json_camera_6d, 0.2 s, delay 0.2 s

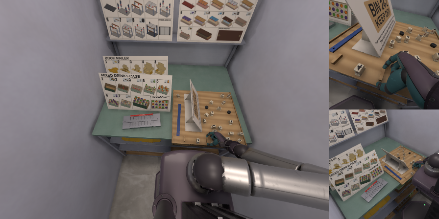R 304 216 835, -47 45 76, 7 -84 54, 26, tips 15 19 124, 16 75 125, 6 45 63, -10 42 56, -22 42 51. Base. Head 3 57. Camera 843, 0 -54 -84
{"arm": {"position": [0.304, 0.216, 0.835], "rotation": [-0.880, -0.310, -0.360, 0.072, -0.836, 0.543], "gripper": 0.026, "thumb": [0.015, 0.019, 0.124], "index": [0.016, 0.075, 0.125], "middle": [0.006, 0.045, 0.063], "ring": [-0.010, 0.042, 0.056], "little": [-0.022, 0.042, 0.051]}, "base": [0.000, 0.000, 0.000], "head": [0.048, 1.001]}

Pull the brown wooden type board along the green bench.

{"arm": {"position": [0.304, 0.220, 0.833], "rotation": [-0.880, -0.309, -0.362, 0.072, -0.838, 0.541], "gripper": 0.011, "thumb": [0.015, 0.025, 0.123], "index": [0.016, 0.068, 0.124], "middle": [0.006, 0.044, 0.063], "ring": [-0.010, 0.043, 0.056], "little": [-0.021, 0.042, 0.051]}, "base": [0.000, 0.000, 0.000], "head": [0.048, 1.001]}
